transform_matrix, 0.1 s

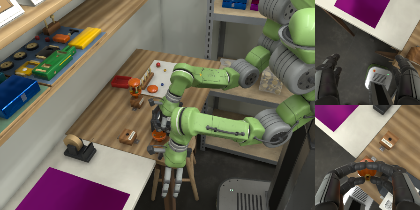R 504 111 124, 37 20 -91, 49 -87 0, 0, tips 18 -8 130, 18 5 130, -18 13 130, -18 -13 130. L 431 344 150, 25 7 -97, 26 -96 0, 126, tips 18 74 147, 18 -74 147, -18 -74 147, -18 74 147. Base. Camera 304 907 979, 18 -73 -66, -98 -18 -7
right matrix: 0.793 0.485 0.369 0.504 0.440 -0.874 0.204 0.111 0.422 0.000 -0.907 0.124; gripper: 0.000; thumb: 0.018 -0.008 0.130; index: 0.018 0.005 0.130; middle: -0.018 0.013 0.130; ring: -0.018 -0.013 0.130
left matrix: 0.933 0.263 0.247 0.431 0.254 -0.965 0.068 0.344 0.256 0.000 -0.967 0.150; gripper: 0.126; thumb: 0.018 0.074 0.147; index: 0.018 -0.074 0.147; middle: -0.018 -0.074 0.147; ring: -0.018 0.074 0.147
base: 0.000 0.000 0.000

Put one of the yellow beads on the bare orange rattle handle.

right matrix: 0.790 0.486 0.372 0.502 0.440 -0.874 0.207 0.110 0.426 0.000 -0.905 0.124; thumb: 0.018 -0.006 0.129; index: 0.018 0.002 0.129; middle: -0.018 0.012 0.129; ring: -0.018 -0.012 0.129
left matrix: 0.932 0.263 0.247 0.431 0.254 -0.965 0.069 0.343 0.257 -0.001 -0.967 0.151
